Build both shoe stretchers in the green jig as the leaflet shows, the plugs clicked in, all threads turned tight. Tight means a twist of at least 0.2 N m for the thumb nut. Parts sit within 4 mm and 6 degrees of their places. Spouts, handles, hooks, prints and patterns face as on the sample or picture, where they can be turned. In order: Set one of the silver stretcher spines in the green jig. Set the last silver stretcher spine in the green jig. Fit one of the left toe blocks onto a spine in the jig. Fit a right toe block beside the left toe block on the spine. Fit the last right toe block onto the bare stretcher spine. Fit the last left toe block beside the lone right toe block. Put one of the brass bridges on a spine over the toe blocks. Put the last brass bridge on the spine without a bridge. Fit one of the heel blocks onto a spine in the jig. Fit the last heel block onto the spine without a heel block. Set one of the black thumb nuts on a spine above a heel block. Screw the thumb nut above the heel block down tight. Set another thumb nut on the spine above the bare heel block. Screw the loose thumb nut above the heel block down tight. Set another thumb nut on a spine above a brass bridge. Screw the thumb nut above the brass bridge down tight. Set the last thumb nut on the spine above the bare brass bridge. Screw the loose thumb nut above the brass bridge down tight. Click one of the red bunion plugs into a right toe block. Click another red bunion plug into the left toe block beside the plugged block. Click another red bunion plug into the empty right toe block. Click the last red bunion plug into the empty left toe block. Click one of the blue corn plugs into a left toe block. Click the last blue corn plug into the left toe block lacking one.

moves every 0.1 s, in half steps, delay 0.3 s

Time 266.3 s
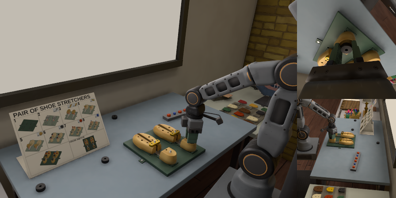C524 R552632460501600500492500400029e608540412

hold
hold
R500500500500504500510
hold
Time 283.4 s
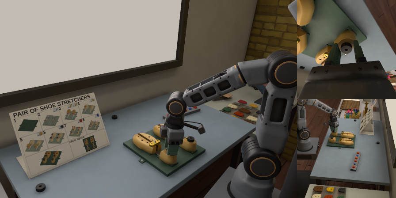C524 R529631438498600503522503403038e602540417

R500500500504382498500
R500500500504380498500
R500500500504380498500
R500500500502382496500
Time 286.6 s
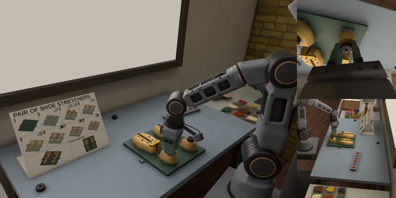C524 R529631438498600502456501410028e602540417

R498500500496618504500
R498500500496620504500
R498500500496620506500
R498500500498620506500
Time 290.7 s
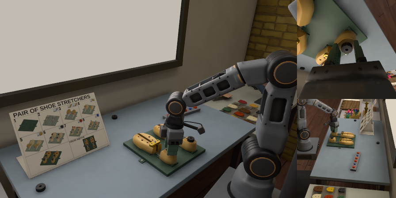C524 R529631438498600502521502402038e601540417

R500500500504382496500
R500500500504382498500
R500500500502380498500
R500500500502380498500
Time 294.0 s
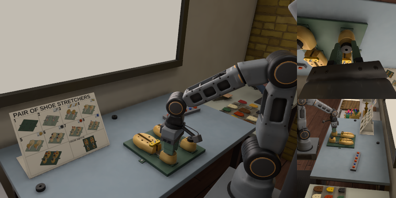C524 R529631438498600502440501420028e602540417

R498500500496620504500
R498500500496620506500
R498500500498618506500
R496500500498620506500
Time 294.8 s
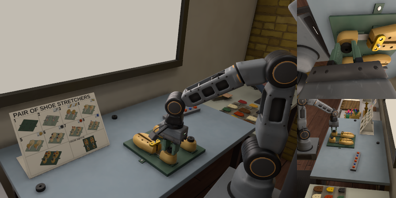C524 R529631438501600502428500569028e601540417

R498500500502618508500
R498500502500620506500
R498500502500620506500
R498500502500620504500
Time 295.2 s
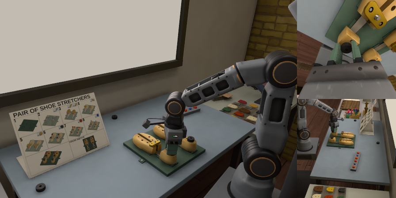C524 R529632438500600501505499600028e601540417

R498500502498618504500
R498500500498620506500
R498500500500620506500
R498500500500618506500
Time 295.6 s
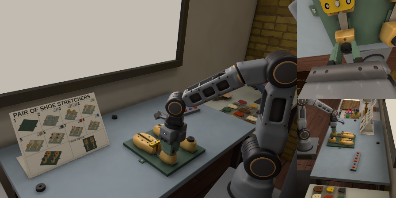C524 R529632438500600502578499562028e601540417

R498500500498618506500
R498500500498620506500
R498500500500620506500
R496500500502620506500
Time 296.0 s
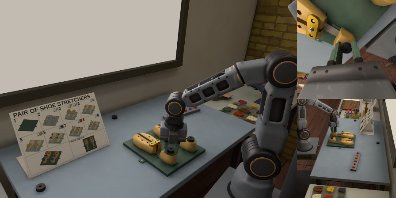C524 R529632438500600502598500483028e601540417

R498500500502620508500
R498500502502618508500
R498500502502612506500
R498500502502572504500
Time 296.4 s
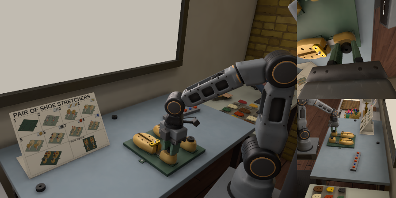C524 R529632438501600501551500414028e600540417

hold
hold
hold
R500500500502500504510
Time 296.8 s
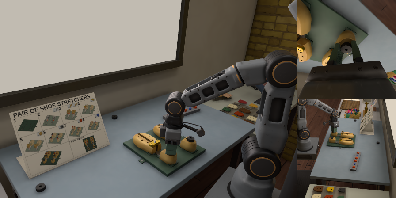C524 R529632438500600501490501400028e600540417

hold
hold
hold
hold
hold
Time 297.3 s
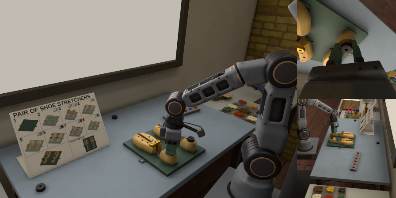C524 R529632438499600501490501401035e601540417

R500500500502474500500
R500500500502430498500
R500498500502396498500
R498498502502384498500
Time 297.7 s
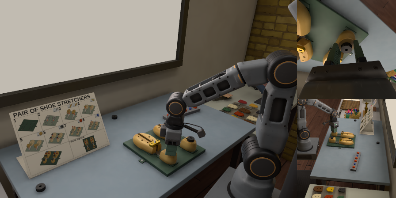C524 R529632438498600502491502400038e601540417

R500500502504382498500
R500500500504380498500
R500500500502382498500
R500500500502380496500
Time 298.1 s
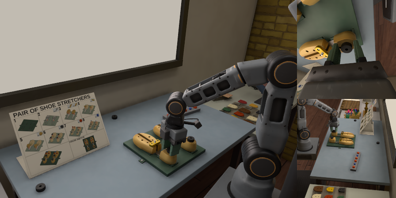C524 R529632438498600502560503420038e601540417

R500500500504380496500
R500500500504382498500
R500500500502382498500
R500500500502382498500
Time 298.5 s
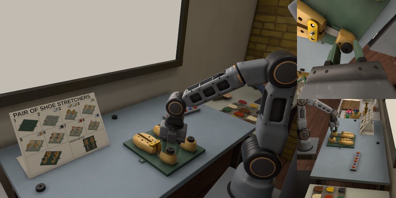C524 R529632438499600502600502492038e601540417

R500500500502380498500
R500500500504380498500
R500500500504382496500
R500500500504382496500
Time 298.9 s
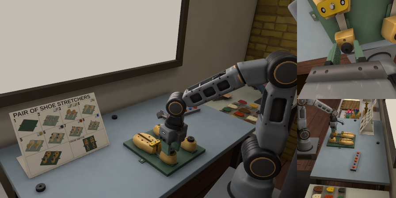C524 R529632438498600502572500569038e601540417

R500500502502382498500
R500500500502380498500
R500500500502380498500
R500500500504382498500
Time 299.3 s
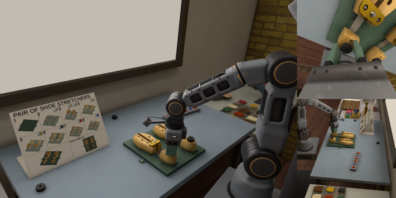C524 R529632438498600503496497600038e601540417

R500500500504380498500
R500500500504382496500
R500500500502380496500
R500500500502380498500
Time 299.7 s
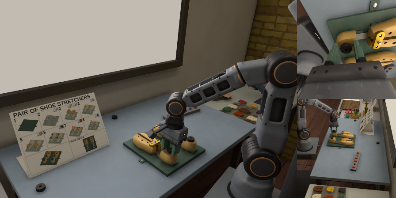C524 R529632438498600502422497562038e601540417

R500500500502382498500
R500500500504382498500
R500500500504382498480
R502500500502382498500
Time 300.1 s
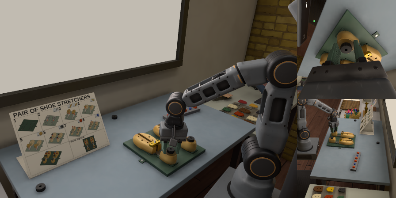C524 R529632438498600502402499482038e601540417

R500498500502406498500
R500498500502452498500
R500500500500486500500
hold
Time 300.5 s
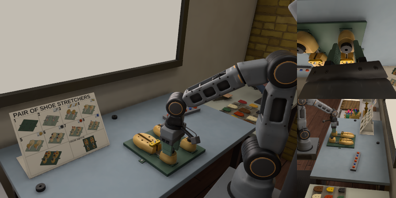C524 R529632438498600502447501415034e601540417

hold
hold
hold
R500500500500548500500
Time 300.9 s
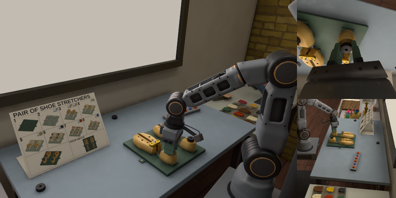C524 R529632438498600502458501409028e601540417

R500500500498594502500
R500500500498618502500
R498500500496618504500
R498500500496618504500
R498500500496620504500
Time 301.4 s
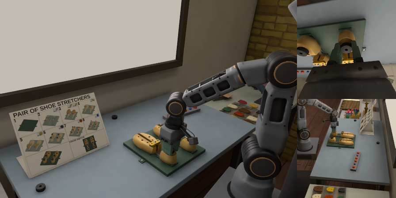C524 R529632438499600503424501435028e601540417

R498500500498620506500
R498500500498620506500
R496500500498620506500
R496500500500620506500
